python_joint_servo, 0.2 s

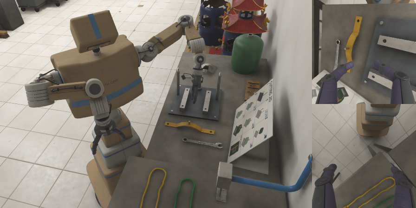R joints 121 11 -102 92 -83 28 80, 390 -123 199, 0 0 -100, 0 100 0, 126, tips 0 -74 146, 0 74 147. L joints 47 110 -49 130 -56 17 91, 269 430 123, 26 -31 -91, -81 44 -39, 47, tips 0 32 146, 0 -32 147. Torso joints 455. Base. Camera 1155 -266 1066, -67 34 -65, 50 87 -6
right.servo_j([2.108, 0.185, -1.772, 1.603, -1.454, 0.490, 1.396])
right.gripper.move(0.126)
right.move_thumb(0.000, -0.074, 0.146)
right.move_index(0.000, 0.074, 0.147)
left.servo_j([0.812, 1.912, -0.855, 2.269, -0.975, 0.305, 1.594])
left.gripper.move(0.047)
left.move_thumb(0.000, 0.032, 0.146)
left.move_index(0.000, -0.032, 0.147)
torso.move(0.455)
base.move(0.000, 0.000, 0.000)

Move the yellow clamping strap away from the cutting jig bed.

left.servo_j([0.769, 1.669, -0.697, 2.251, -1.140, 0.178, 1.622])
